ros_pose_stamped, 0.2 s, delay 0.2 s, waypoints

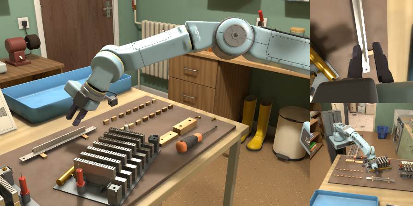R 876 28 86, 54 10 -84, 75 -51 42, 18. Base. Camera 616 791 476, 4 -92 -40, -100 -5 1
pose: {position: {x: 0.8757, y: 0.0281, z: 0.0858}, orientation: {x: 0.828, y: 0.484, z: 0.267, w: 0.095}}
gripper: {position: 0.0180}
base: {forward: 0.0000, left: 0.0000, turn_left: 0.000}

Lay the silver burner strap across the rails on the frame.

pose: {position: {x: 0.8818, y: 0.0270, z: 0.0647}, orientation: {x: 0.838, y: 0.462, z: 0.277, w: 0.085}}
